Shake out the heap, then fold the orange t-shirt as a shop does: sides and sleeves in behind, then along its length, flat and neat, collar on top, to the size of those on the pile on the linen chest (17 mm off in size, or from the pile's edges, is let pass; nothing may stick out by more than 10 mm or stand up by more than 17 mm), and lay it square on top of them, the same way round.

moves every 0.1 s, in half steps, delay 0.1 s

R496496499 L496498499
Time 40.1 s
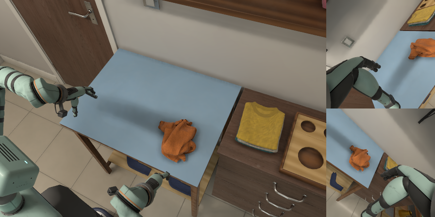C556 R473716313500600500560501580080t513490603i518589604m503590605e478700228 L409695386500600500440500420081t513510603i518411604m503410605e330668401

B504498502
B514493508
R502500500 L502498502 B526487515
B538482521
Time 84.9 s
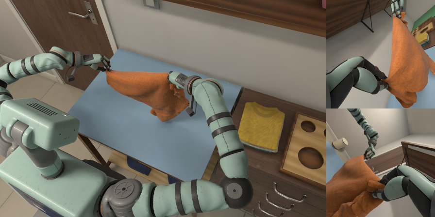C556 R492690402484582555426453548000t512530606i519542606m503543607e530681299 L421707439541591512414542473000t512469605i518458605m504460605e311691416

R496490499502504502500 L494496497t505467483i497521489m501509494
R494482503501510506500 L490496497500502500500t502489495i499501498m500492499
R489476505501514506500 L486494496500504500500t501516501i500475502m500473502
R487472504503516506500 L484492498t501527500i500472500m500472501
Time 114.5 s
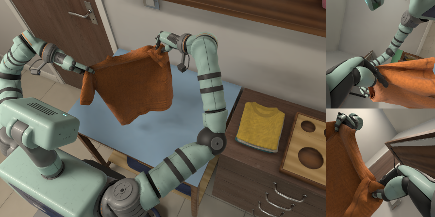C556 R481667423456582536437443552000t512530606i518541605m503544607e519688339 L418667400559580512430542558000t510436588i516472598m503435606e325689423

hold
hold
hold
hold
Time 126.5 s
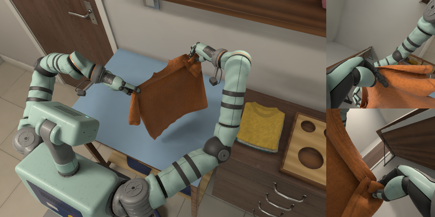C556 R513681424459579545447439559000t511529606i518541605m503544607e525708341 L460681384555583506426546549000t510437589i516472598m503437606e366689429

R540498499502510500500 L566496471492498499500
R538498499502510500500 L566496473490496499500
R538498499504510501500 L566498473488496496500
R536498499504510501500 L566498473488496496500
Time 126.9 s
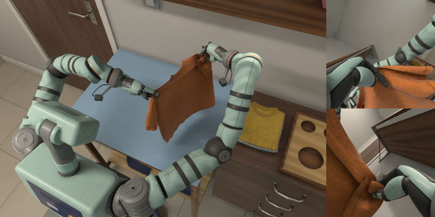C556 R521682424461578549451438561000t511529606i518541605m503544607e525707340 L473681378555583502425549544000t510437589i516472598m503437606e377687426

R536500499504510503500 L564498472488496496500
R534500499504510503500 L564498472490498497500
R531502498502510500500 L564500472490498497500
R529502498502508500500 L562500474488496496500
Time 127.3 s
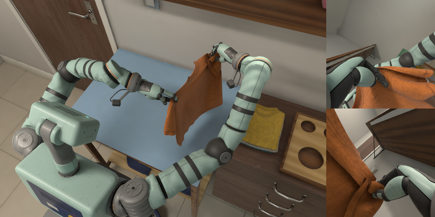C556 R530682424463576554457435563000t511529605i518541605m503544607e525707339 L489681373556583497424553539000t510437589i516472598m503437606e390688421

R524500499504508501500 L556500477490496497500
R520500499504508501500 L547498480492498497500
R514500498502506500500 L534498484494498497500
R508498499 L524498487494498497500
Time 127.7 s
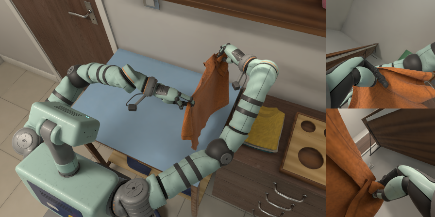C556 R537683424466575557461434564000t511529605i518541605m504544607e526707338 L501682368557582492424556533000t510437589i516472598m503437606e400688415

R502496500500502500500 L511496491
hold
L496496497
hold
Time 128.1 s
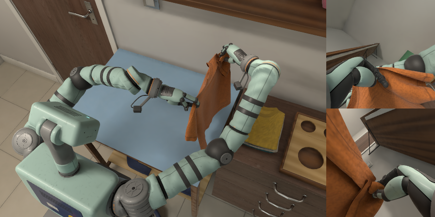C556 R538683424466575557462433564000t511529605i518541605m504544607e526707338 L504682367557581491424557531000t510437589i516472598m503437606e403689412

hold
hold
hold
hold
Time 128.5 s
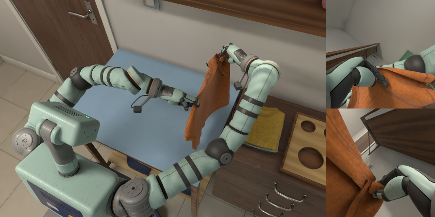C556 R538683424466575557462433564000t511529605i518541605m504544607e526707338 L504682367557581491424557531000t510437589i516472598m503437606e403689412

hold
hold
hold
hold
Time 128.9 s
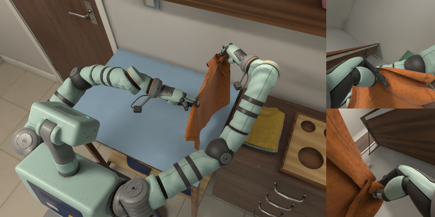C556 R538683424466575557462433564000t511529605i518541605m504544607e526707338 L504682367557581491424557531000t510437589i516472598m503437606e403689412

hold
hold
hold
hold
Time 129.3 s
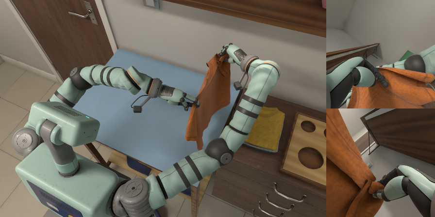C556 R538683424466575557462433564000t511529605i518541605m504544607e526707338 L504682367557581491424557531000t510437589i516472598m503437606e403689412

hold
hold
hold
hold
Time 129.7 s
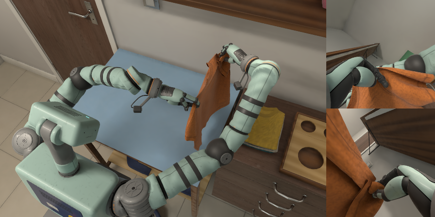C556 R538683424466575557462433564000t511529605i518541605m504544607e526707338 L504682367557581491424557531000t510437589i516472598m503437606e403689412

hold
hold
hold
hold
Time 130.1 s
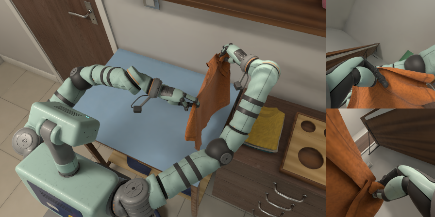C556 R538683424466575557462433564000t511529606i518541605m504544607e526707338 L504682367557581491424557531000t510437589i516472598m503437606e403689412

hold
hold
hold
hold
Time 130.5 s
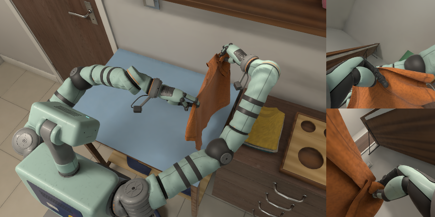C556 R538683424466575557462433564000t511529605i518541605m504544607e526707338 L504682367557581491424557531000t510437589i516472598m503437606e403689412

hold
hold
hold
hold
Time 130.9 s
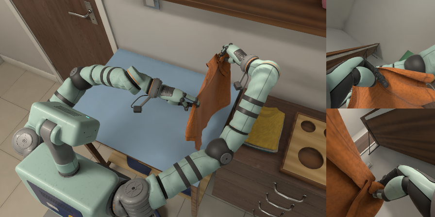C556 R538683424466575557462433564000t511529605i518541605m504544607e526707338 L504682367557581491424557531000t510437589i516472598m503437606e403689412

hold
R494498499 L494498497
R488502502 L490502501
R483508506 L483508504
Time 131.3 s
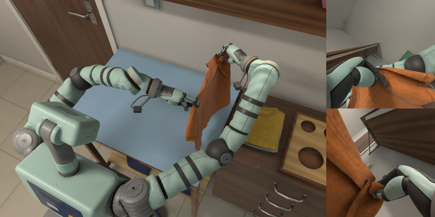C556 R538684424466575557462433564000t511529605i518541605m504544607e526707338 L504682367557581491424557531000t510437589i516472598m503437606e403689412

R477512507498500498500 L479512507500502502500
R473514508 L475516509
R470518510496500497500 L470520512498502502500
R466522514496500497500 L468524514498502502500
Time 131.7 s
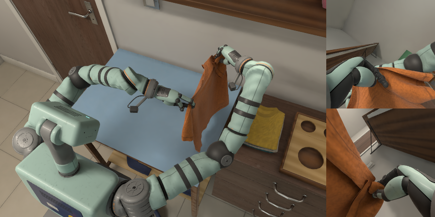C556 R533688426467576556462435566000t511529605i518541605m504544607e526711338 L499687370556582490424556532000t510437589i516472598m503437606e398693417

R462526515496500497500 L466526516497502504500
R459528517496500497500 L463528517497504504500
R455530518496500497500 L459532519499504504500
R453534520494500497500 L457536520499502504500
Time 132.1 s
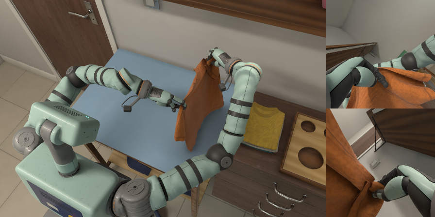C556 R525695430469578554460438568000t511529605i518541605m504544607e526717338 L491694374554583487423555532000t510437589i516472598m503437606e392698423

R453536520495500495500 L455538520499500506500
R453538522495500495500 L455538520499500506500
R453538522494500497500 L455538520499500506500
R453538522494500497500 L455538520499502506500
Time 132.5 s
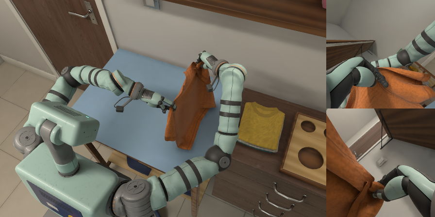C556 R517703434471581550459442570000t511529605i518541605m504544607e526721339 L483702378552585487421553532000t510437589i516472598m503437606e385703427

R453536520495500495500e490512513 L455538518499502504500
R455538520493500495500e490510513 L455538518499500504500
R455538520494500497500 L455538520499500506500
R455540522494500497500 L455540520499502506500
